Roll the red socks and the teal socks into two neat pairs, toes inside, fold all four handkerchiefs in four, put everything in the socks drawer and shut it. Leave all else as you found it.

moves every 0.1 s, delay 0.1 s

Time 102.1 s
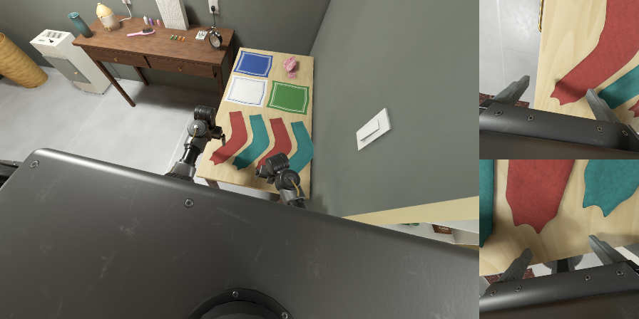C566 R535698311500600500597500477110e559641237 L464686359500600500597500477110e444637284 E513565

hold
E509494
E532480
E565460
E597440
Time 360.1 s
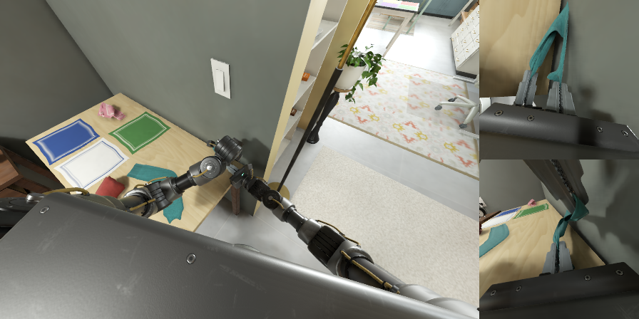C556 R484670358432518571572500569004e568634261 L493654363505584554556453568003e427632298 E515555

L520487482
hold
hold
L516488485
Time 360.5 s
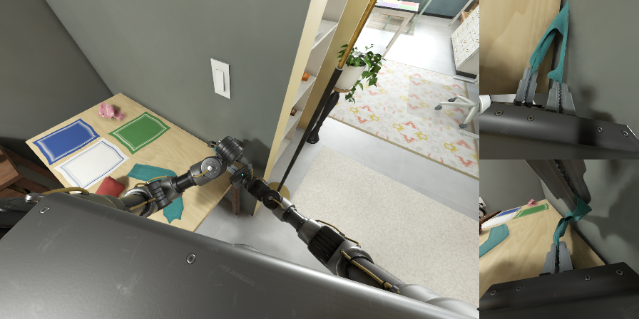C556 R484670358432518571572500569004e568634261 L494653363505584554556453568003e427631300 E515555

hold
hold
L518488484
L520487483
hold
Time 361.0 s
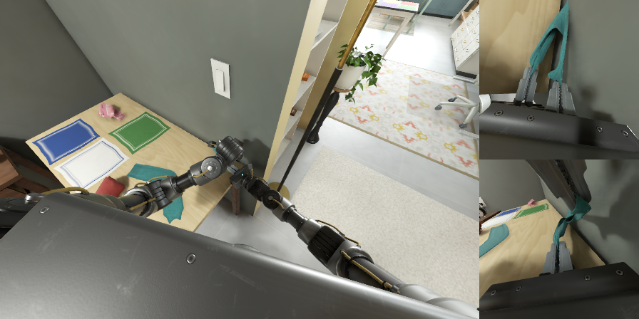C556 R484670358432518571572500569004e568634261 L495653362505584554556453568003e427631300 E515555

hold
L516489485
hold
hold
L499496494
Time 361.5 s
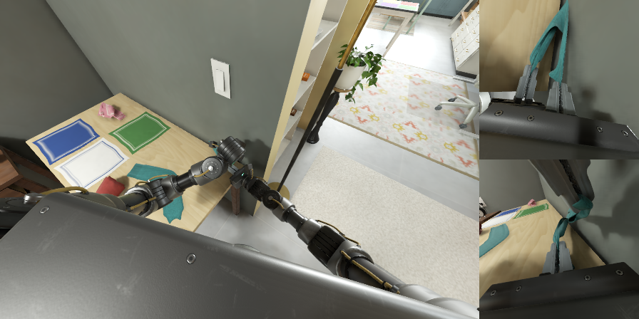C556 R484670358432518571572500569004e568634261 L495652362504584554556453568003e427630301 E515555

R502497496 L483502503
R500497496 L472506509
R498498497 L465510514
R498500499501500500500 L460514519
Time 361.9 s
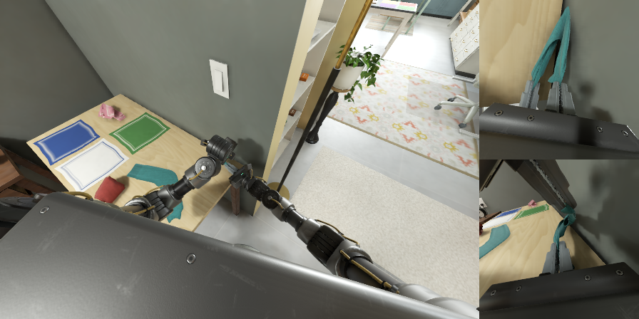C555 R482670360432518571572500569004e566634263 L482656369508584553557452567003e427638289 E515555

R498500500500500500500 L459514521500501501500
R497500498498503499500 L459511515500505503500
R496499497496505497500 L462507507500510505500
R495499495495507495500 L463506502499512506500
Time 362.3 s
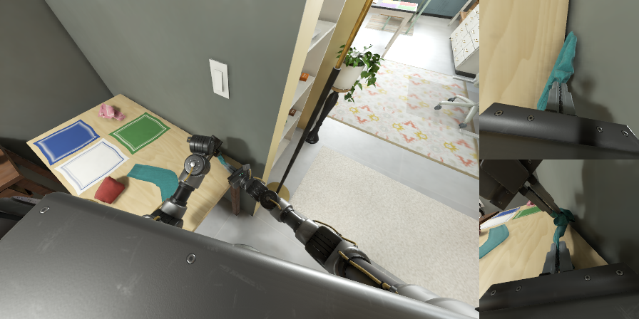C555 R481670359434520572574501567004e565635262 L468661374510585552561453564003e436642279 E515555

R495499495494507495500 L464506502499513507500
R495500496494508495500 L464506503498513507500
R496499496494508495500 L465506503498513507500
R495499495494507496500 L465506503498513507500
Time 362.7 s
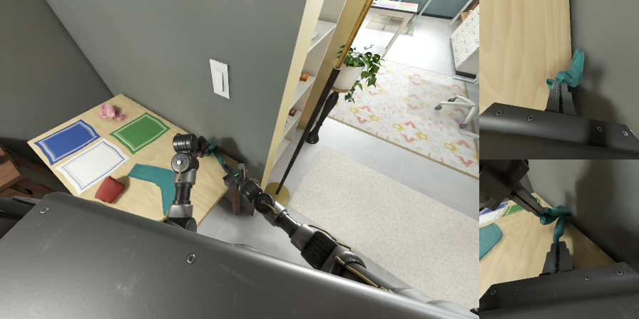C555 R479670358445531577581500558004e560637258 L451664376512587548578462550003e451641276 E515555

R495499495495507496500 L466506503498513506500
R495500495496505497500 L470505505499513506500
R496500496 L476505508500514506500
R497499497 L478505509500514506500
